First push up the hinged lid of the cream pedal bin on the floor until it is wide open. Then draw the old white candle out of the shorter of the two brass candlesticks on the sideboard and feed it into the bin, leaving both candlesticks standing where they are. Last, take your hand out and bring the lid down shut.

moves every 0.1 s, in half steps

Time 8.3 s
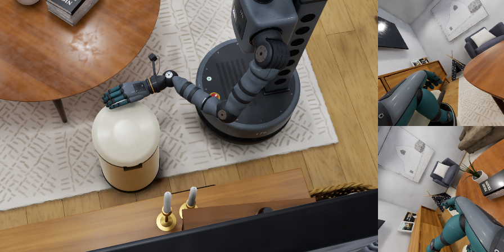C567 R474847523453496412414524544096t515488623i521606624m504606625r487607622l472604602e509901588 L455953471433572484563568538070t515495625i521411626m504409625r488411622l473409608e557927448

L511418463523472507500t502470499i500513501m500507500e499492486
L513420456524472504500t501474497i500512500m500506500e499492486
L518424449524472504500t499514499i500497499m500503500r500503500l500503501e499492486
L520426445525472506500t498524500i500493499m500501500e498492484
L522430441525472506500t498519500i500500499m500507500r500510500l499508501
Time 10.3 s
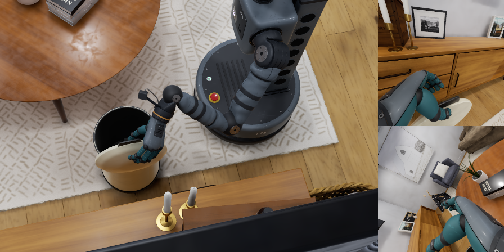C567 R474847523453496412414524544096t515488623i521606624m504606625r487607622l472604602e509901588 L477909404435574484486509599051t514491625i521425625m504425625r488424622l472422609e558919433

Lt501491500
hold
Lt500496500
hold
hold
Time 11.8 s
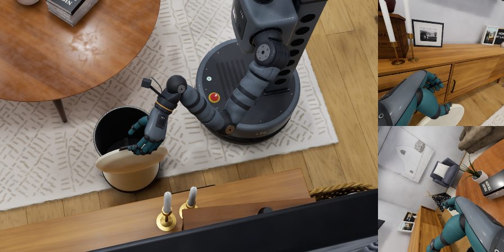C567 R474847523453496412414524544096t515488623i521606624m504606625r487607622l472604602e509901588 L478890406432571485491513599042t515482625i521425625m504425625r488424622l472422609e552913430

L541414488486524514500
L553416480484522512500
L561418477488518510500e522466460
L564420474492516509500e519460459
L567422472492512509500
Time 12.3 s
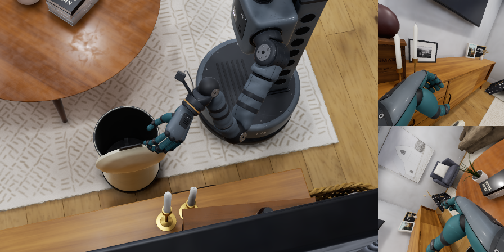C567 R474847523453496412414524544096t515488623i521606624m504606625r487607622l472604602e509901588 L493866400422562491507524597042t515482625i521425625m504425625r488424622l472422609e559906421

L567424469492510506500
L568426466494508505500
L570428462495508504500
L570430459497506502500e538430457
L570432457500504503500e571422451
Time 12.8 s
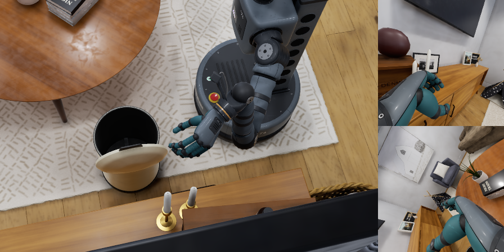C567 R474847523453496412414524544096t515488623i521606624m504606625r487607622l472604602e509901588 L512845389419559494514529595042t515482625i521425625m504425625r488424622l472422609e565894412

L571434454e576422460
L567438449502498499500
L562442446503496498500
L550456447505494496500
L539468453506492495500
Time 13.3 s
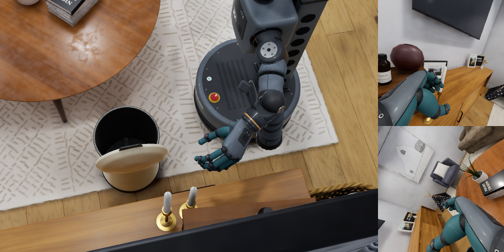C567 R474847523453496412414524544096t515488623i521606624m504606625r487607622l472604602e509901588 L528829374421561494512525596042t515482625i521425625m504425625r488424622l472422609e581875405

Re492492496 L533476455506490495500e524444498
L529482453508486494500
L523486451512480490500
L513488456516478488500
L508488463516476485500
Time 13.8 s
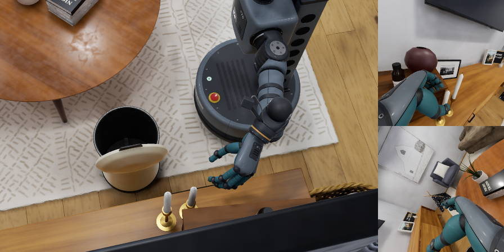C567 R474847523453496412414524544096t515488623i521606624m504606625r487607622l472604602e509901588 L534824360429569491498511599042t515482625i521425625m504425625r488424622l472422609e579862405

L506488469516476485500
L507486479514478486500
L506486488511480488500
L506488495508484491500
L504492499505488493500
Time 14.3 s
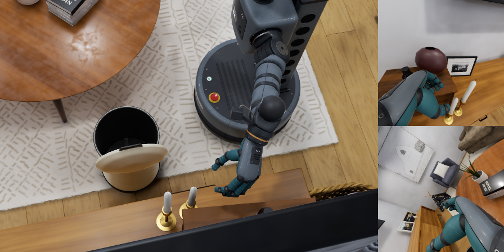C567 R474847523453496412414524544096t515488623i521606624m504606625r487607622l472604602e509901588 L537821354439578488481500598042t515482625i521425625m504425625r488424622l472422609e571847411

hold
L501502504500498500500
L501502504
hold
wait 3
L501506507
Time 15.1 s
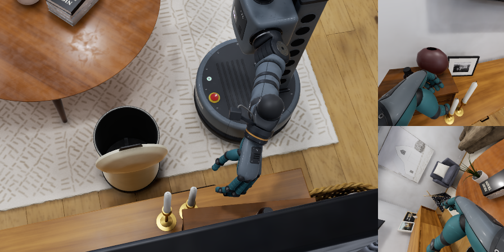C567 R474847523453496412414524544096t515488623i521606624m504606625r487607622l472604602e509901588 L537821354440579487479500598042t515482625i521425625m504425625r488424622l472422609e571845412

hold
hold
L498506504
L487520503500496500500
L476538502500490500500
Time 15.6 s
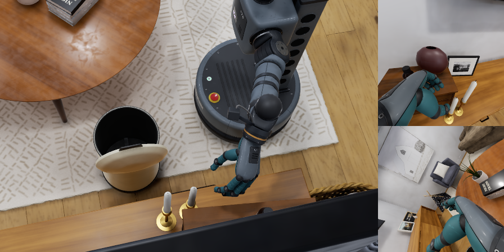C567 R474847523453496412414524544096t515488623i521606624m504606625r487607622l472604602e509901588 L535823355440579487478500598042t515482625i521425625m504425625r488424622l472422609e570847411

L467550501500488500500
L466554499500488500500
L472546500500490500500
L476536499500494500500t500497500i500503500m500503500r500503500l500502500
L480530498t500494500i500505500m500505500r500505500l500505500
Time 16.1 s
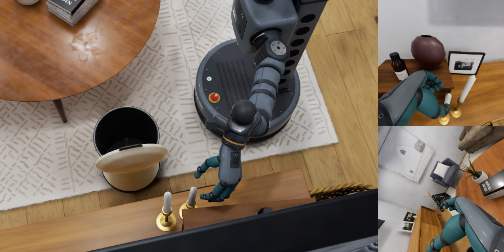C567 R474847523453496412414524544096t515488623i521606624m504606625r487607622l472604602e509901588 L527835353442579481468500595041t515481625i521426625m504425625r488425622l472422609e569858408

L483530498t500498500i500501500m500501500r500505500l500505500
L485526497t501493499i500504500m500502500
L488522497t500498500i500502500m500502500
L493514501t500493498i500504499
Lt500501500i500500499
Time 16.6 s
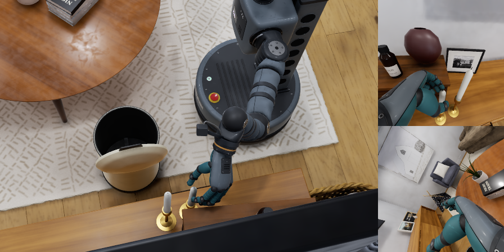C567 R474847523453496412414524544096t515488623i521606624m504606625r487607622l472604602e509901588 L522841352442579481468500595029t515474624i521431625m504430625r488430622l472427609e569862407

Li500499500
Lt500500501i500501501m500503500r500503500l500503500
Lt500497500i500503501m500505500r500505500l500505500
Lt500495500i500504500m500505500r500505500l500505500
Lt500495500i500506500m500505500r500505500l500505500
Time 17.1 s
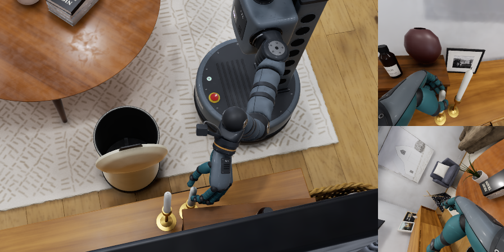C567 R474847523453496412414524544096t515488623i521606624m504606625r487607622l472604602e509901588 L522840352442579481468500595021t515471624i521434625m504435625r488435622l472432609e569862407

Li500506500m500505500r500505500l500505500
Lt500496500i500505500m500505500r500505500l500506500
Lt500496500i500506500m500505500r500505500l500506500
Lt500501500i500506500m500501500r500505500l501506500
L502504503t500498499i500502499m500501499r500506500l501505500
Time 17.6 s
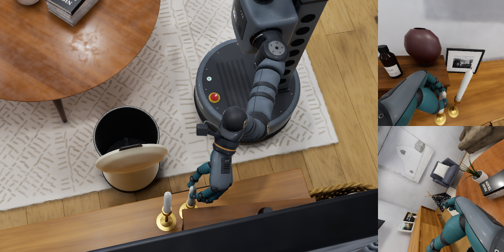C567 R474847523453496412414524544096t515488623i521606624m504606625r487607622l472604602e509901588 L523840352442579481468500595014t515470625i521442626m504440626r488443622l472441609e569862407

Lt501489497i500504498m500503499r500504500
Lt501480494i499506497m500504498
Lt501483495m500505498
L501500504t501485495i499508497l500501500
L501488504i500509497m500507498
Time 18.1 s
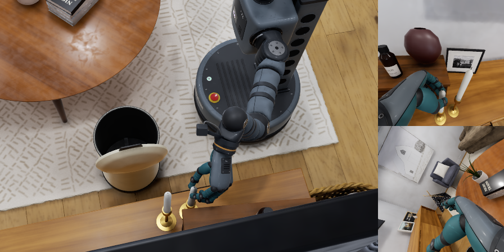C567 R474847523453496412414524544096t515488623i521606624m504606625r487607622l472604602e509901588 L523840352442579481468500595011t515466624i521440625m504439626r488446622l473444609e569862407

L502474503
L502466503
L501466504
L501468504498498501500
L502472503
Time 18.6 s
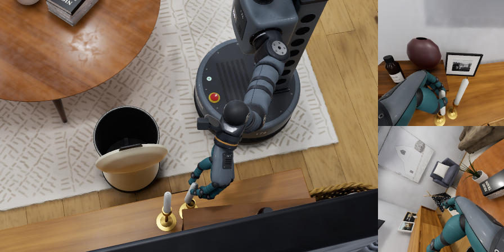C567 R474847523453496412414524544096t515488623i521606624m504606625r487607622l472604602e509901588 L522831352442579480468500595011t516466624i521441625m503440626r488446622l473444609e564854410

L502484503
hold
hold
hold
hold
L490500523495506507500
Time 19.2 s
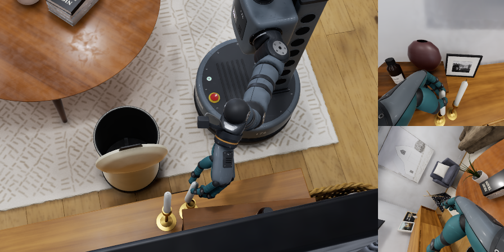C567 R474847523453496412414524544096t515488623i521606624m504606625r487607622l472604602e509901588 L522829352441578480468500595011t516466624i521441625m503440626r488446622l473444609e564852411

L474498544490512513500e504524492
L459502564485518517500i499509497m501507497e504538489
L449508577482522519500t501483494i499511496m501508496e504544489
L440516581483524517500t501481494i499512496e498546494
L435524582483524514500t501481493m501509496
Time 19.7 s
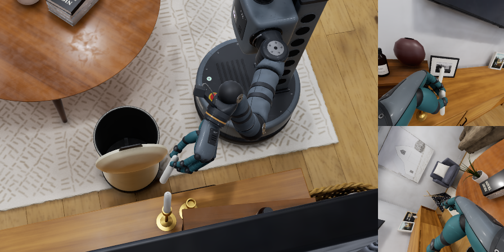C567 R474847523453496412414524544096t515488623i521606624m504606625r487607622l472604602e509901588 L508830371427565481485512598011t516466624i521441625m504440626r488446622l473444609e566864408

L434532581485522510500
L434538578488520507500
L436544577490518503500
L440548576490518500500
L443554573493516498500
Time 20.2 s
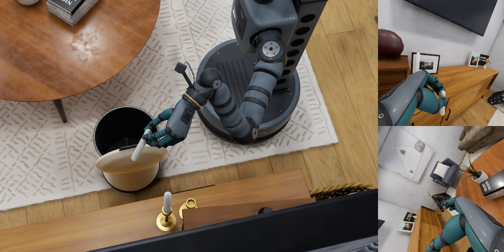C567 R474847523453496412414524544096t515488623i521606624m504606625r487607622l472604602e509901588 L490842393421560487502523597010t516466624i521441626m504440626r488446622l473444609e562876409

L445558572495514494500e472520512
L449562571495514491500e474516513
L454566570497514490500
L458570569498512488500
L461574567500510484500
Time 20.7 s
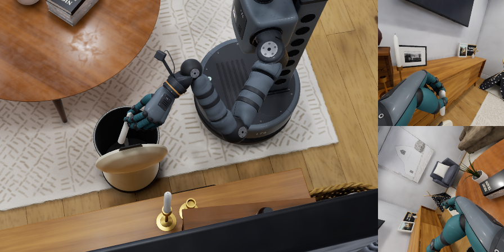C567 R474847523453496412414524544096t515488623i521606624m504606625r487607622l472604602e510901588 L476860412427568494516525595010t516466624i521441626m504440626r488446622l473444609e556884413

L464576564502510483500
L467580562503510482500
L472584558504510479500
L474588554507508477500
L479590550508508475500e473514524
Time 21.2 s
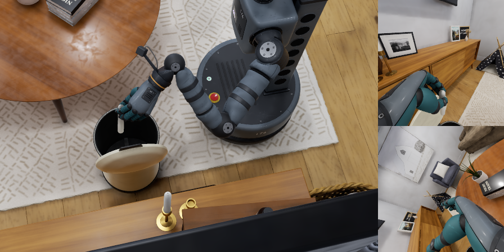C567 R474847523453496412414524544096t515488623i521606624m504606625r487607622l472604602e510901588 L468884429441581504529516594010t516466624i521441626m504440626r488446622l473444609e548891420

L482592548510508474500e476514522
L485594542512508473500e479518525
L487598538513506472500e482520525
L489602532514506473500
L491602527516506472500
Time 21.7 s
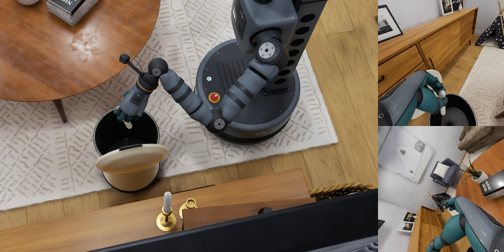C567 R474847523453496412414524544096t515488623i521606624m504606625r487607622l472604602e509901588 L465911440465592517536496593010t516466624i521441626m504440626r488446622l473444609e544898426

L492602522518506471500
L494604515519506472500
L496600508517504473500
L497588505517504476500
L498564504512504483500
